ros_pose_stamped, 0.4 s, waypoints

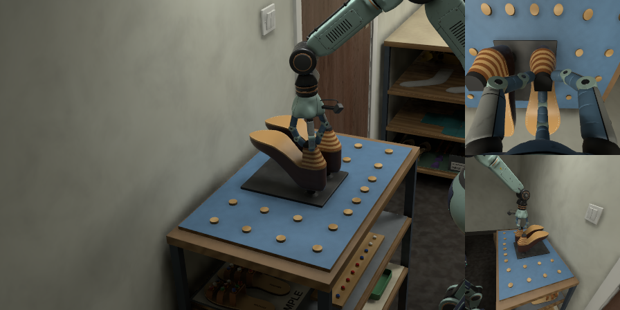R 465 137 190, -5 0 -100, 50 87 -3, 31, tips 0 -23 146, 21 12 146, -19 12 146. Base. Camera -188 1582 1001, 47 -75 -47, -86 -50 -7
pose: {position: {x: 0.4647, y: 0.1374, z: 0.1904}, orientation: {x: -0.258, y: -0.966, z: 0.008, w: 0.023}}
gripper: {position: 0.0307}
thumb: {thumb_x: 0.0000, thumb_y: -0.0228, thumb_z: 0.1458}
index: {index_x: 0.0213, index_y: 0.0120, index_z: 0.1460}
middle: {middle_x: -0.0195, middle_y: 0.0117, middle_z: 0.1459}
base: {forward: 0.0000, left: 0.0000, turn_left: 0.000}

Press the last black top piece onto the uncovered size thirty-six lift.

pose: {position: {x: 0.4644, y: 0.1372, z: 0.2021}, orientation: {x: -0.259, y: -0.966, z: 0.003, w: 0.018}}
gripper: {position: 0.0552}
thumb: {thumb_x: 0.0000, thumb_y: -0.0358, thumb_z: 0.1466}
index: {index_x: 0.0318, index_y: 0.0182, index_z: 0.1469}
middle: {middle_x: -0.0309, middle_y: 0.0178, middle_z: 0.1467}
base: {forward: 0.0000, left: 0.0004, turn_left: 0.001}
